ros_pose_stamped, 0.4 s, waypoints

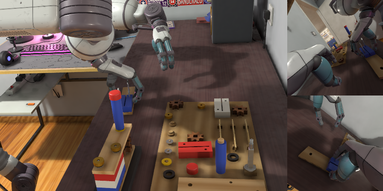R 566 89 34, 0 -1 -100, 100 -9 0, 48, tips 22 23 153, 34 91 154, 9 92 154. L 728 206 99, 8 -42 -90, -15 89 -43, 60, tips 21 -18 154, 30 -99 155, 6 -99 154. Base. Camera 666 -1069 634, -2 89 -46, 100 -2 -10
right_pose: {position: {x: 0.5665, y: 0.0887, z: 0.0340}, orientation: {x: 0.738, y: 0.675, z: -0.003, w: 0.002}}
right_gripper: {position: 0.0481}
right_thumb: {thumb_x: 0.0218, thumb_y: 0.0233, thumb_z: 0.1531}
right_index: {index_x: 0.0339, index_y: 0.0914, index_z: 0.1545}
right_middle: {middle_x: 0.0092, middle_y: 0.0923, middle_z: 0.1544}
left_pose: {position: {x: 0.7285, y: 0.2062, z: 0.0989}, orientation: {x: -0.085, y: 0.972, z: -0.218, w: 0.023}}
left_gripper: {position: 0.0605}
left_thumb: {thumb_x: 0.0213, thumb_y: -0.0177, thumb_z: 0.1535}
left_index: {index_x: 0.0298, index_y: -0.0985, index_z: 0.1549}
left_middle: {middle_x: 0.0059, middle_y: -0.0987, middle_z: 0.1545}
base: {forward: 0.0000, left: 0.0000, turn_left: 0.000}

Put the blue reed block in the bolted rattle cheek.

right_pose: {position: {x: 0.5666, y: 0.0887, z: 0.0526}, orientation: {x: 0.738, y: 0.675, z: -0.003, w: 0.003}}
right_gripper: {position: 0.0608}
right_thumb: {thumb_x: 0.0213, thumb_y: 0.0160, thumb_z: 0.1532}
right_index: {index_x: 0.0339, index_y: 0.1000, index_z: 0.1545}
right_middle: {middle_x: 0.0093, middle_y: 0.0998, middle_z: 0.1544}
left_pose: {position: {x: 0.7286, y: 0.2063, z: 0.0987}, orientation: {x: -0.085, y: 0.972, z: -0.218, w: 0.023}}
left_gripper: {position: 0.0604}
left_thumb: {thumb_x: 0.0212, thumb_y: -0.0172, thumb_z: 0.1535}
left_index: {index_x: 0.0298, index_y: -0.0986, index_z: 0.1549}
left_middle: {middle_x: 0.0059, middle_y: -0.0983, middle_z: 0.1545}
base: {forward: 0.0001, left: 0.0000, turn_left: 0.000}
